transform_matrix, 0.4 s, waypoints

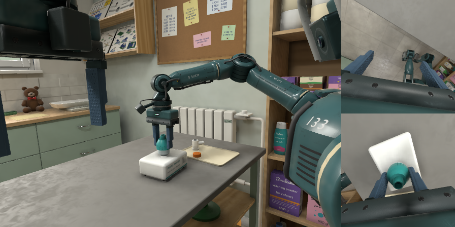R 536 -128 102, 1 1 -100, 96 -26 0, 49. L 408 363 284, 0 0 -100, 0 -100 0, 110. Base. Camera 197 522 334, 42 -89 -17, -91 -42 -4
right matrix: 0.263 0.965 0.007 0.536 0.965 -0.263 0.009 -0.128 0.010 0.005 -1.000 0.102; gripper: 0.049
left matrix: 1.000 -0.001 0.001 0.408 -0.001 -1.000 0.001 0.363 0.001 -0.001 -1.000 0.284; gripper: 0.110
base: 0.000 0.000 0.000

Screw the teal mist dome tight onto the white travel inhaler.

right matrix: 0.351 0.936 0.008 0.536 0.936 -0.351 0.008 -0.128 0.010 0.004 -1.000 0.102; gripper: 0.039
